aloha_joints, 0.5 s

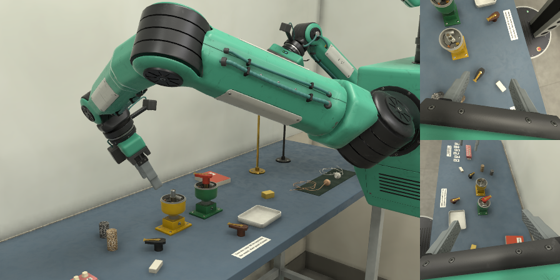R joints 68 43 -38 115 -84 80 -32, 550 -114 368, 24 72 -65, 94 -1 33, 110. L joints -44 124 28 97 -36 70 -102, 534 365 200, -19 -44 -88, -92 40 -1, 71. Torso joints 607. Camera -238 1066 567, 62 -74 -26, -76 -65 0
[-0.770, 2.173, 0.481, 1.696, -0.633, 1.214, -1.779, 0.64, 1.192, 0.757, -0.668, 2.008, -1.472, 1.392, -0.553, 1.00, 0.607]

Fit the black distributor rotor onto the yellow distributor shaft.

[-1.072, 2.352, 0.576, 1.570, -0.725, 1.180, -2.145, 0.54, 1.192, 0.758, -0.667, 2.010, -1.471, 1.391, -0.552, 1.00, 0.607]
